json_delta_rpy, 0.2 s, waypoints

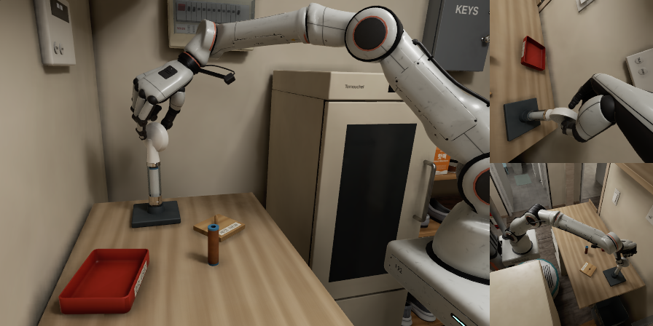R 697 -440 250, 28 -33 -90, 76 66 -1, 19, tips 22 39 176, 22 96 177, 9 62 104, -14 57 92, -30 56 83. Base. Camera 653 449 419, -22 -93 -28, -97 23 3

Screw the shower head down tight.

{"arm": {"position": {"x": 1.1, "y": 0.3, "z": -0.5}, "rotation": {"roll": 0.0, "pitch": -0.1, "yaw": 0.1}, "grip": 0.16, "thumb": {"thumb_x": 0.0, "thumb_y": -4.0, "thumb_z": 1.0}, "index": {"index_x": -1.1, "index_y": 0.8, "index_z": 1.4}, "middle": {"middle_x": -0.1, "middle_y": -0.1, "middle_z": 1.9}, "ring": {"ring_x": 0.2, "ring_y": 0.1, "ring_z": 1.7}, "little": {"little_x": 0.3, "little_y": 0.2, "little_z": 1.2}}, "base": {"forward": -0.1, "left": 0.1, "turn_left": 0.0}}
